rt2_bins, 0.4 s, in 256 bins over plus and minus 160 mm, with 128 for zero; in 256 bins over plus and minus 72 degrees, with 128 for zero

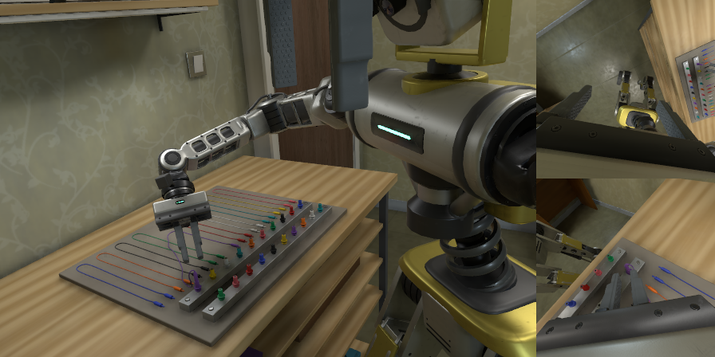R 385 -278 893, -1 74 -67, 100 -4 -6, 17. L 295 173 1268, 0 0 -100, 0 -100 0, 110. Base. Camera 411 460 1312, -24 -90 -36, -95 29 -10

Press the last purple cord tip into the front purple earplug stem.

0 106 96 134 109 180 86 215 128 128 128 128 128 128 0 128 128 128
